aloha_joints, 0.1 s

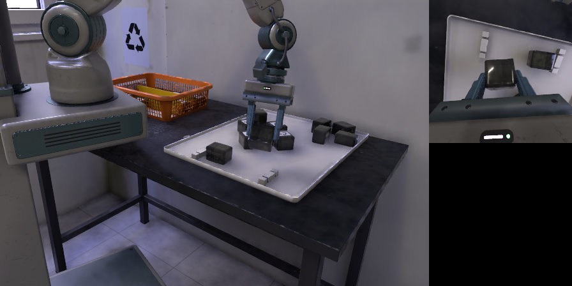R joints 38 36 1 115 -19 35 -53, 389 -294 90, -17 -9 -98, -55 84 1, 55. Torso joints 522. Base. Camera -158 -853 379, 54 75 -38, 82 -58 3
[0.656, 0.632, 0.023, 2.004, -0.333, 0.614, -0.932, 0.50, 0.522, 0.000, 0.000, 0.000]

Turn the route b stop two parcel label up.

[0.986, 0.651, 0.249, 1.948, 0.054, 0.552, -1.538, 0.44, 0.521, 0.000, 0.000, 0.000]
